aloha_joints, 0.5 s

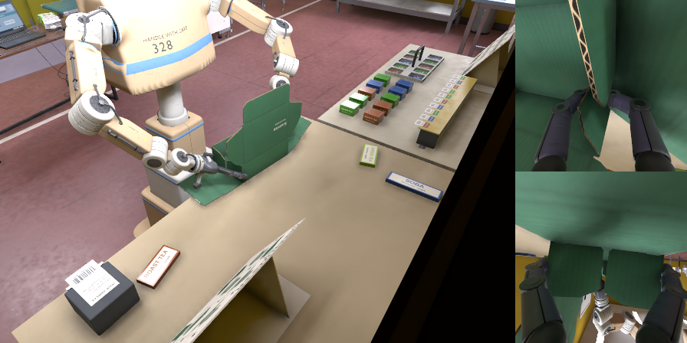R joints 64 36 -117 80 3 21 -37, 408 -97 32, 16 83 -53, -99 14 -7, 126, tips 0 -82 140, 0 93 135. L joints 64 22 -85 75 -58 -16 38, 451 118 19, 17 -30 -94, 10 95 -29, 0, tips 0 3 142, 0 -13 147. Torso joints 606. Base. Camera 1100 -811 831, -48 60 -64, 79 62 -1
[1.121, 0.389, -1.476, 1.305, -1.007, -0.285, 0.661, 0.00, 0.000, 0.003, 0.142, 0.000, -0.013, 0.147, 1.122, 0.637, -2.045, 1.392, 0.047, 0.374, -0.654, 1.00, 0.000, -0.082, 0.140, 0.000, 0.093, 0.135, 0.606, 0.000, 0.000, 0.000]

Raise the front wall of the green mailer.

[1.247, 0.467, -1.432, 1.520, -1.156, -0.267, 0.813, 0.51, 0.000, 0.040, 0.146, 0.000, -0.041, 0.146, 1.109, 0.631, -2.038, 1.379, 0.049, 0.372, -0.639, 1.00, 0.000, -0.069, 0.145, 0.000, 0.071, 0.145, 0.607, 0.000, 0.000, 0.000]
